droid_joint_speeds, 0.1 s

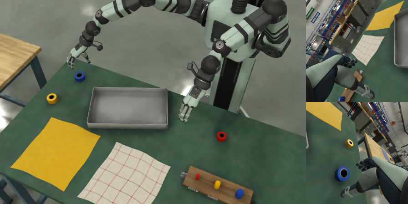R joints 125 19 -38 70 -24 -14 10, 592 -528 86, 0 0 -100, 90 -43 0, 76, tips 13 -5 105, 18 83 105, 3 84 105, -10 84 102. L joints 152 -1 22 96 21 -19 3, 577 99 202, 0 0 -100, -100 0 0, 81, tips 13 10 103, 18 -89 104, 3 -89 105, -11 -90 102. Torso joints 654. Base. Camera 1249 457 1159, -50 -40 -77, -62 78 0

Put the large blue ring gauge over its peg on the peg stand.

[-0.17, -0.02, 0.12, -0.20, 0.12, -0.03, 0.15, 0.06, 0.000, 0.000, 0.000, 0.000, 0.000, 0.000, 0.000, 0.000, 0.000, 0.000, 0.000, 0.000, 0.01, 0.00, 0.00, 0.01, 0.00, 0.01, 0.00, 0.00, 0.000, 0.000, 0.000, 0.000, 0.000, 0.000, 0.000, 0.000, 0.000, 0.000, 0.000, 0.000, 0.000, 0.000, 0.000, 0.00]
